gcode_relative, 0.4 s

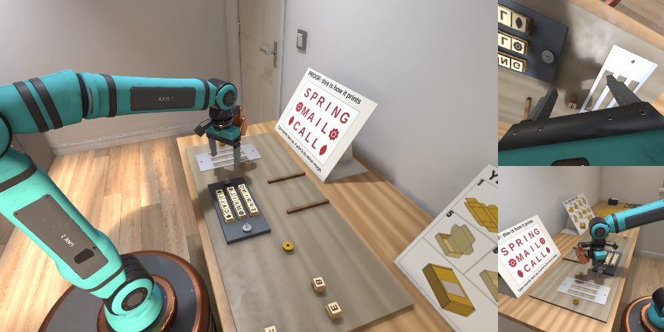R 399 277 900, 0 -1 -100, -75 66 0, 92. Camera 424 -503 1419, 6 81 -58, 100 -9 -2

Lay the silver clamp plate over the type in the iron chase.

G91 G1 X8.6 Y54.2 Z-8.7 A0.3 B0.0 C-21.2 S92.4
